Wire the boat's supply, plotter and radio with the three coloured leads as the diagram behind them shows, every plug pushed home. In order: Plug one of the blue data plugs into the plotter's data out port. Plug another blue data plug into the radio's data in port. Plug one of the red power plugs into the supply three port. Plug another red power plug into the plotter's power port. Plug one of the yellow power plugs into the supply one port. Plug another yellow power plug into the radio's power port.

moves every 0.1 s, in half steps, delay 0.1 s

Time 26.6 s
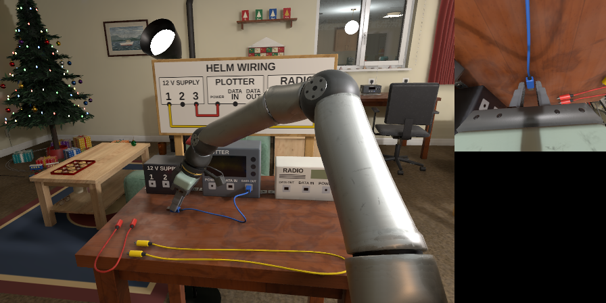C517 R458602446456589511477500403023e545517383

R500482500
R500492500
hold
R500498500
hold
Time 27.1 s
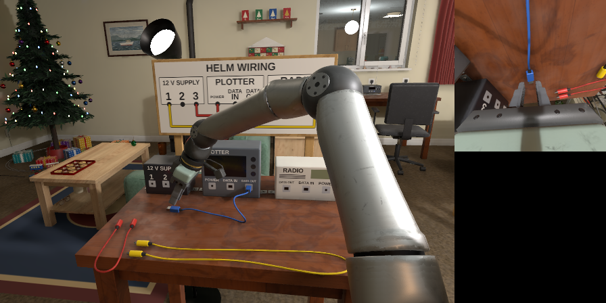C517 R458598446456589511477500403023e546515381

hold
hold
hold
hold
hold
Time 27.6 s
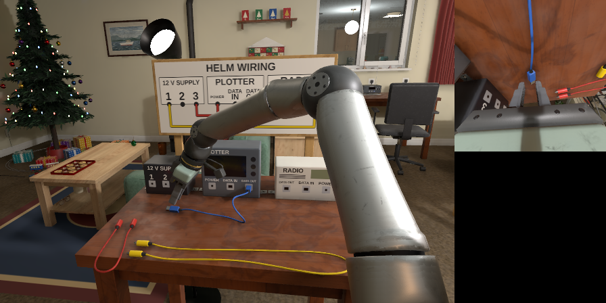C517 R458598446456589511477500403023e546515381

hold
hold
hold
R499500496512500497500
R500498493526498495500
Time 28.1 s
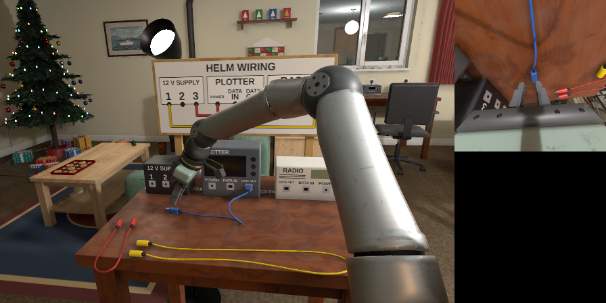C517 R458598446456589511477500403023e546515381

R497494488538498492500
R500496488544500490500
R496492486539498491500
R499494491529498493500
R499496496518500495500
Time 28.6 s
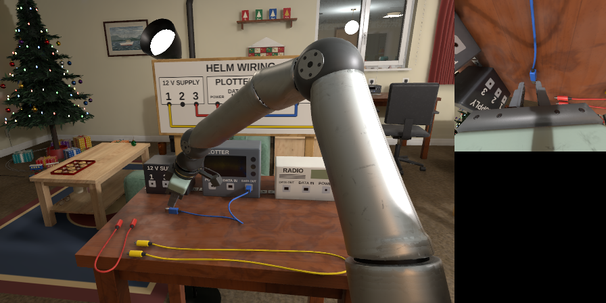C517 R457597443462584539480534408023e538504366

R501498497509500499500
hold
R500500500
hold
hold
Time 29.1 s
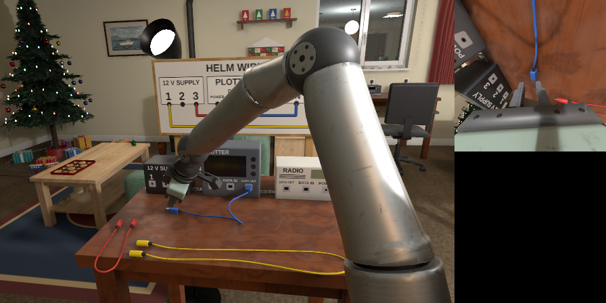C517 R457596443463581546481542411023e534502361

hold
R499516496502498499500
R498530494502494499500
R497534495
R502528499
R498516501
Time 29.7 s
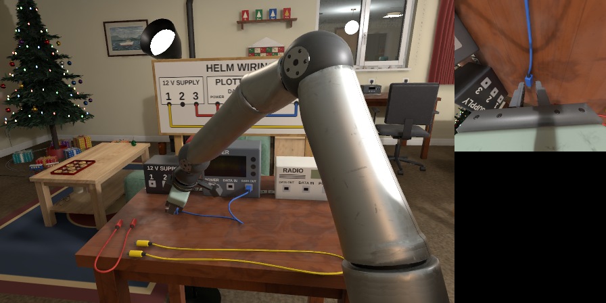C517 R457602442462581546483542411023e533503363

R502506506
R503504508
R503504508
R502506506
R502506506
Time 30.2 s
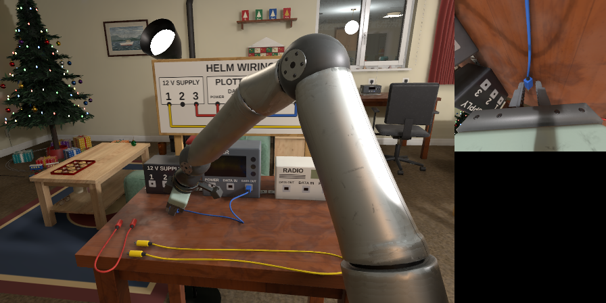C517 R457603443462580546483543411023e532504364

R502506506497500499497
R501506504497500499497
R501504502
hold
hold
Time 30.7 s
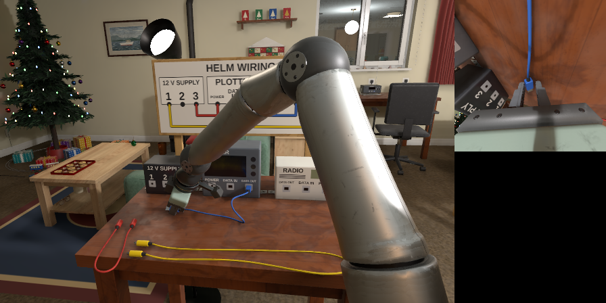C517 R457603444462581545483542411023e533505365

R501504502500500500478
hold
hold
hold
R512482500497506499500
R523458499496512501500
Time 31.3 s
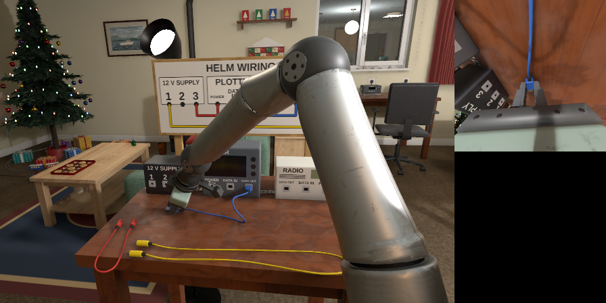C517 R457603445462581546483542411015e533505365

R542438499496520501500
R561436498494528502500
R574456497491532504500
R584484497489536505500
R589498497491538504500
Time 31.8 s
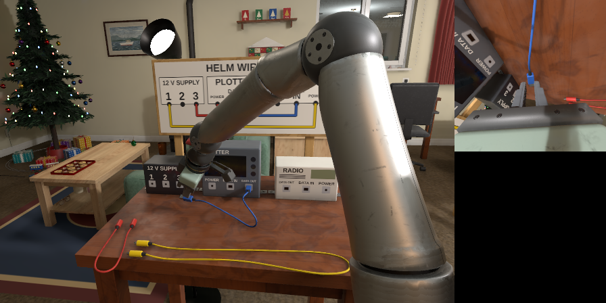C517 R471590444471583548463537414008e539498355

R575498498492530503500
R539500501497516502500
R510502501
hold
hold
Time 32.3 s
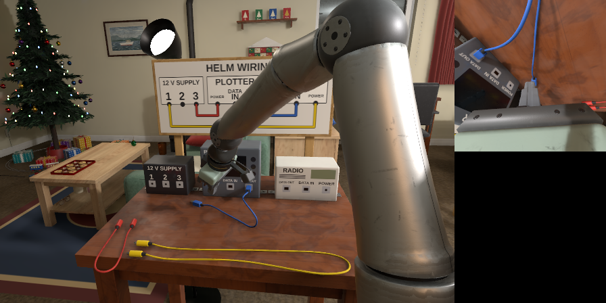C517 R486589443479584549444531423000e542495349

R488502510492498505511
R475504524481496510530
R465506537470494517500
R457504540467492519500
R465510535474494515500
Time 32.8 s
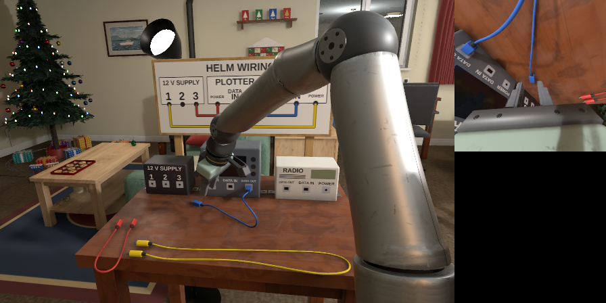C517 R481590448471588537445516418030e544500359

R473518525485498510500
R485516514
R493510507498498501503
hold
hold
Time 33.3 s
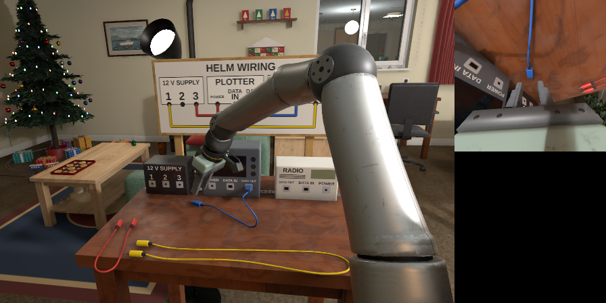C517 R475593454463590523447500415033e546507372

hold
hold
hold
R498522501500502500496
R497544502
R495550503
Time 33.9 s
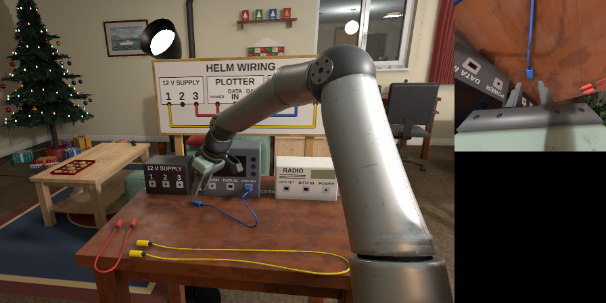C517 R475595454463590524446500416029e545508373

R497542502
R498530501
R498516501
hold
R500502500
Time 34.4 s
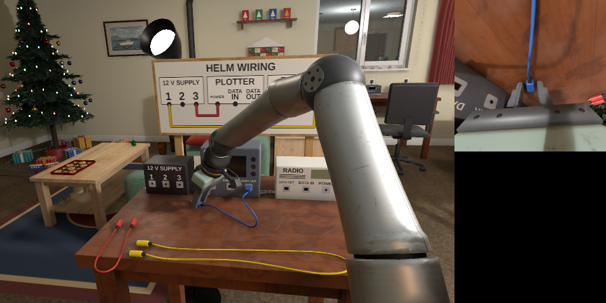C517 R474605455463590524446500416029e544511377

R500500500501500502471
hold
hold
hold
R502496499
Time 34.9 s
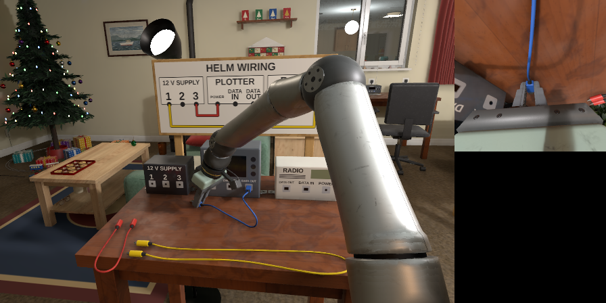C517 R474605455463590524446500416015e544511377

R511478498500504500500
R522458497500510500500
R539442494499516498500
R557438489497520499500
R577456486500528500500
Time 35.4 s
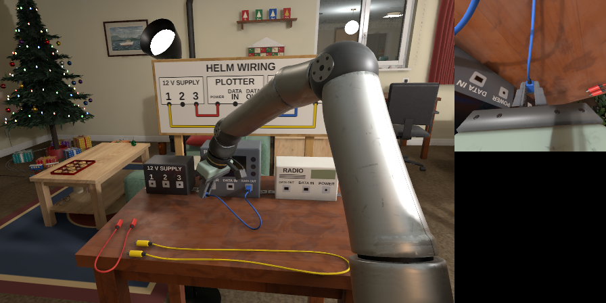C517 R480595454465590527439500421015e546506370

R588480485500534500500
R594494484500536500500
R599500483499538498500
R599500483499538498500
R599498483499536498500
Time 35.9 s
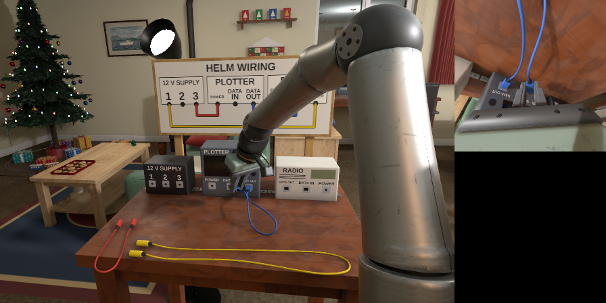C517 R506591449476590537416500446015e550497354

R599498483500536500500
R598500481500536500500
R599500480499536498500
R599498480499536498500
R598498481500538500500
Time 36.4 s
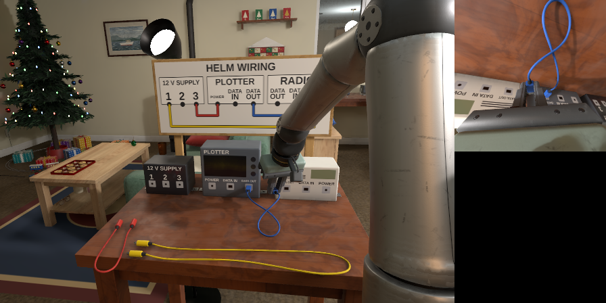C517 R534590444490590543402500478015e552492342

R596502485500536500500
R582512501499532498500e513502506
R564522520497530499500
R538528532500522500500
R514526536500512500500
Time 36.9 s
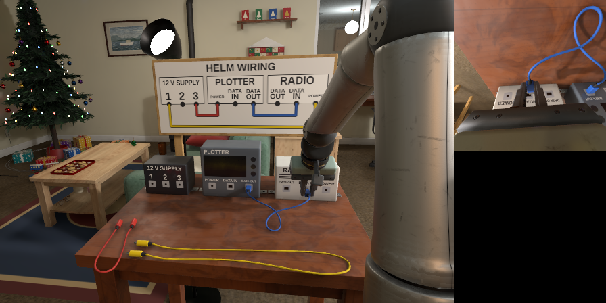C517 R556594444504590543401499510015e554492341

R505518526500506500500
R503510515
hold
hold
hold
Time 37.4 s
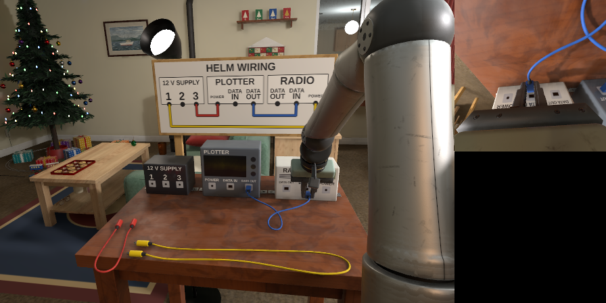C517 R557597449505590543401499514015e554494348

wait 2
R501500509502502499500
R500500519
R502502521502502499500
R503500519
R502498521
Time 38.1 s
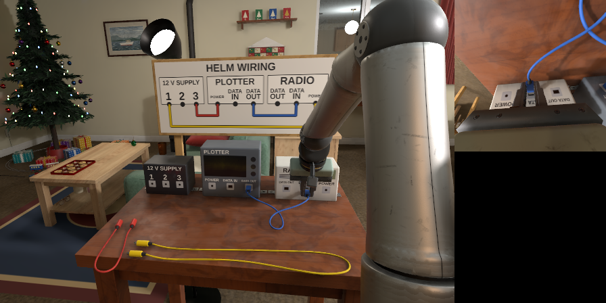C517 R557597452507590544401500515015e554495350

R503500522
R503500522
R504502524
R502502518
hold
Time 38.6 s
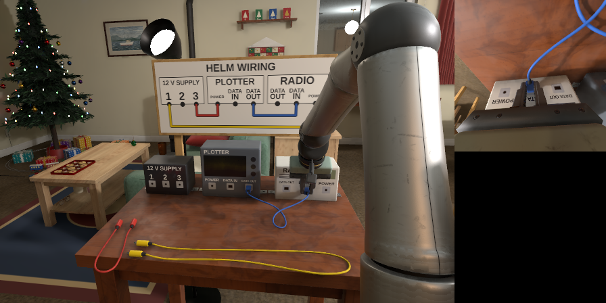C517 R558597455507590543401500515015e555497354

hold
R500500507
R500500500506500501512
R499500498503500501500
hold
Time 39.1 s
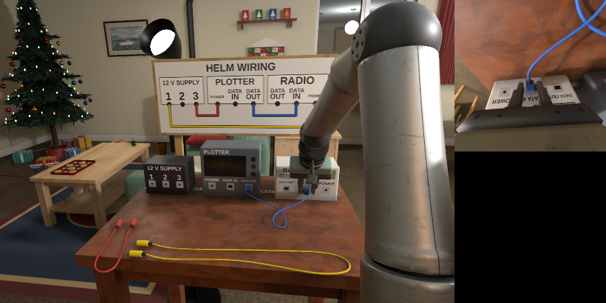C517 R558597455506590544401500515027e555496353

hold
R501498497
R500480488
R492462477
R466456467500498500500
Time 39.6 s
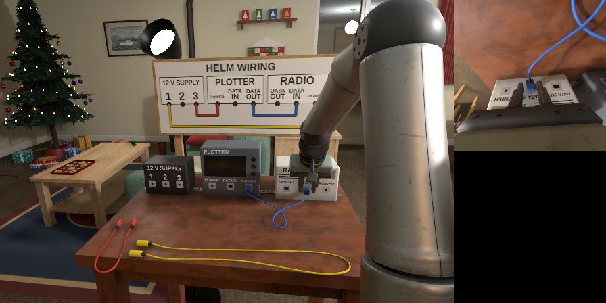C517 R558594453507590544401500515027e554496351

R439458466
R418474470500496500500
R405492479500494500500
R397500481500494500500
R397500481503494501503
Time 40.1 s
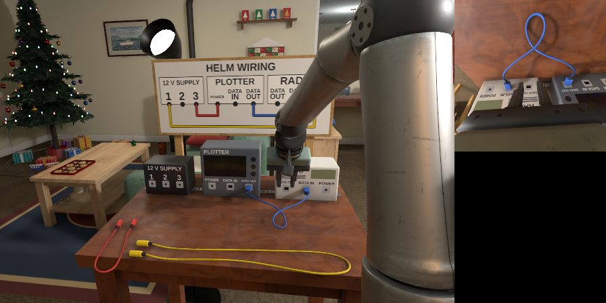C517 R537587446505589545401500511027e549492341

R399498480
R399498480500496500500
R397500481500494500500e482504512
R398500483500494500500
R400498482500494500500
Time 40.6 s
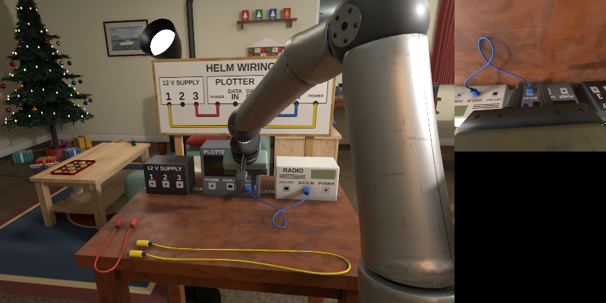C517 R508587441503589546400500507030e543492341

R396500480500494500500
R399498480503494501500
R400500482503494501500
R400498482501494502500
R397500481500494500500
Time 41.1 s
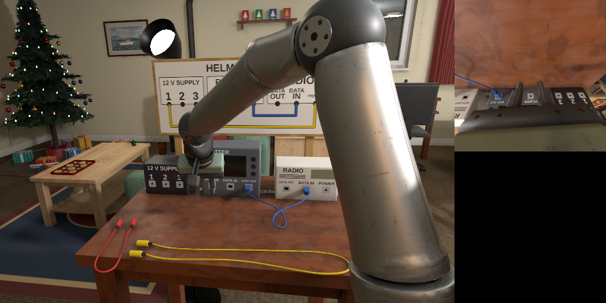C517 R480586436500588547400500501030e534495346

R399498480500494500500
R399500480500494500500e458522523
R400498482503494501500e456526524
R398500483503494501503
R404510482501494502500
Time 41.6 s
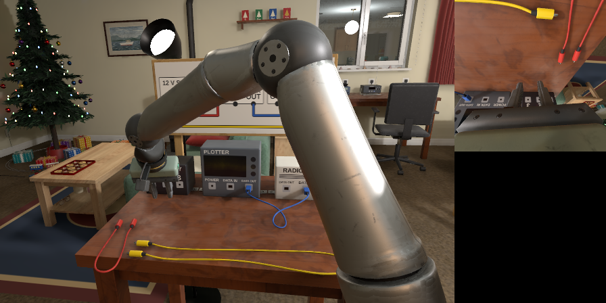C517 R451586431498588548400500496030e522501352

R415522484501494502500
R436528490
R457530492500496500500
R476522496
R489512498
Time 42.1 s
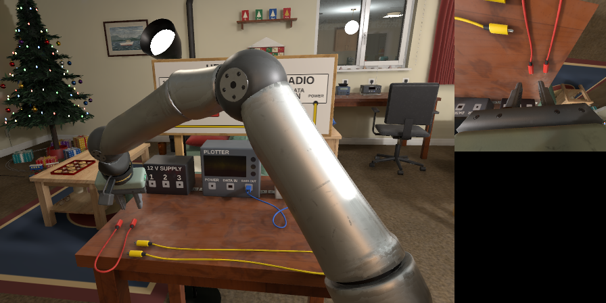C517 R433592427496588548400500492033e509509356

R496504498
hold
hold
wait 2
R501522502502500499494
R503544501
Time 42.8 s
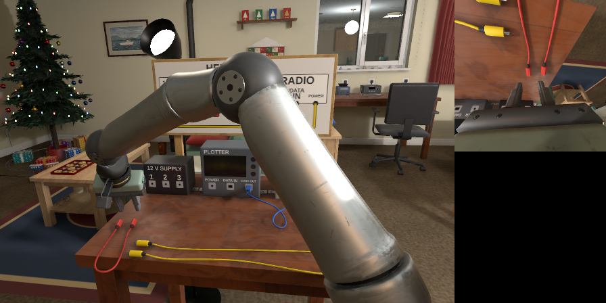C517 R432593427496588548400500491033e508510356

R503552501500502500500
R502542503
R501530502
R501516502
R500506500
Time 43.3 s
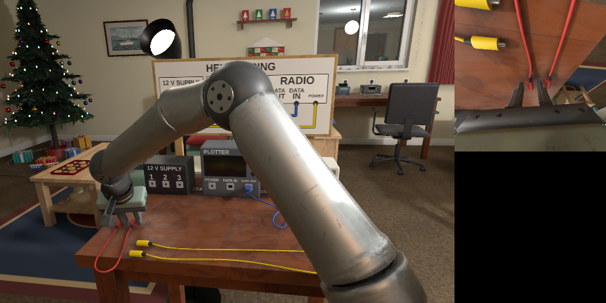C517 R432604427496588548400500492027e504513358

hold
hold
R500500500500500500473
hold
hold
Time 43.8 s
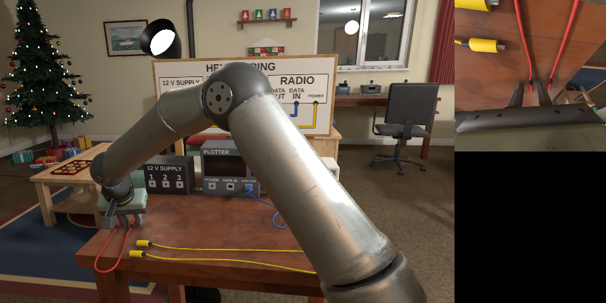C517 R432605427496588548400500492022e504513358

hold
R501496502
R504478507e512494504
R510458512500502500500e521488503
R522440526500504500500
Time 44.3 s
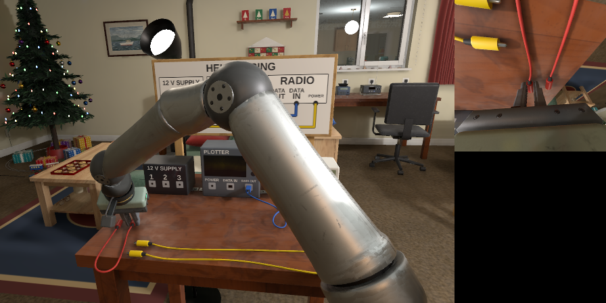C517 R433603428496587548400500492012e505512358

R534436540500508500500
R548454559498514501500
R559480571497516499500
R564494580497518499500
R562498579500518500500
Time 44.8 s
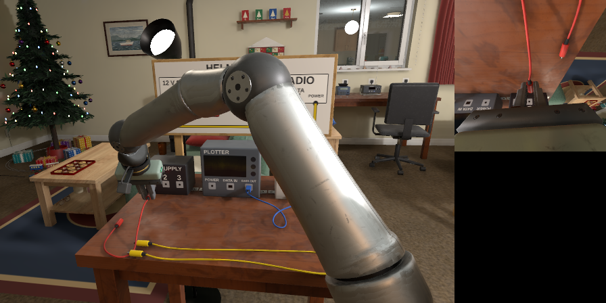C517 R444591441501588547400500502012e511510361

R549512575500514500500
R533526569500510500500e502532544
R518528557500506500500
R509524539
R503516522
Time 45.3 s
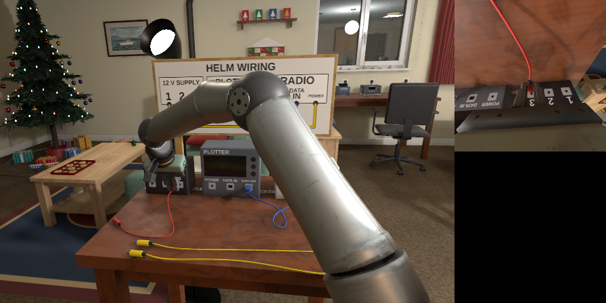C517 R456595461506589546401500514012e513517372

R503508512
hold
hold
hold
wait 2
R498500508500502500500
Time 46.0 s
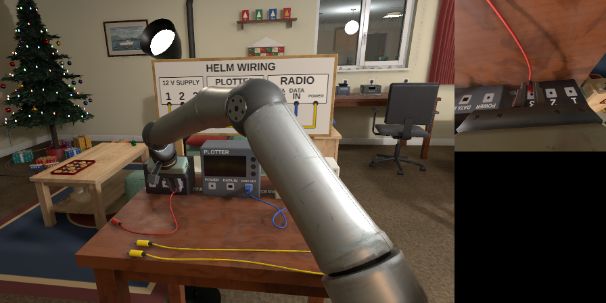C517 R456597464506588546401500514012e512520374

R498502516
R502502518
R504498517
R502500518
R502500518
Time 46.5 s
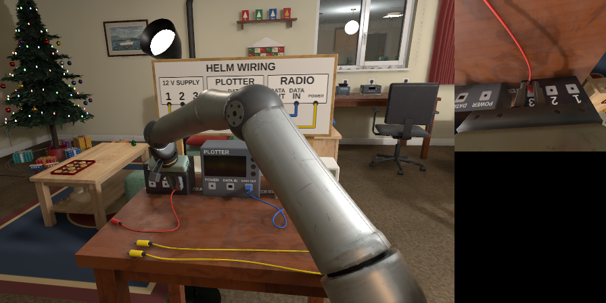C517 R457597468507589546401500515012e512522376

R502500521
R502500525
hold
hold
hold
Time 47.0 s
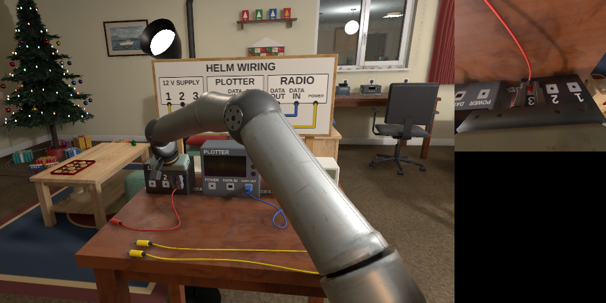C517 R457597470507589544401501515012e511524378

R500500507
R498500501504500502515
R499500498503500501500
hold
hold
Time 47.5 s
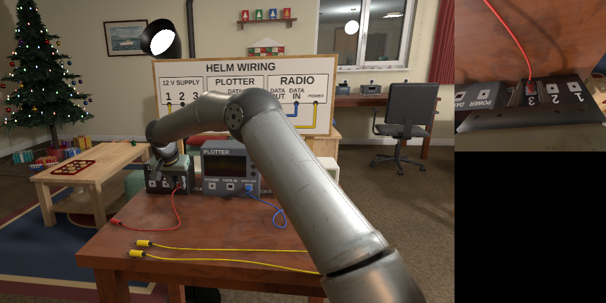C517 R457597470507589546401500515027e511524377

R499494498
R497476488
R493458471500498500500
R475454447500494500500
R453462428500492500503
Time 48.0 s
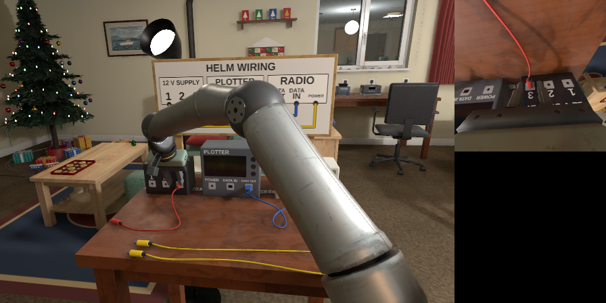C517 R455591465506588546401500514027e512520374

R437476419500488500500e490474463
R431490416500486500500e488482467
R428498416500486500500
R426500417500486500500
R430506419500486500500
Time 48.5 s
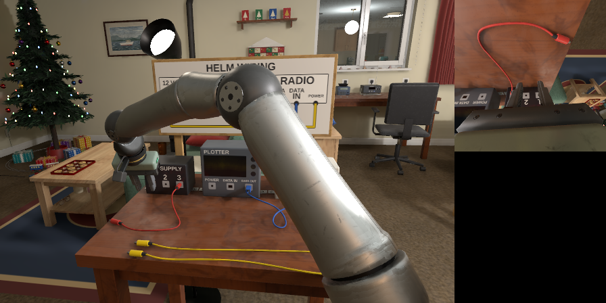C517 R437586442500588547400500501030e509514364

R436516425500488500500
R451526444500492500500
R467532464500494500500
R482526480
R492514491
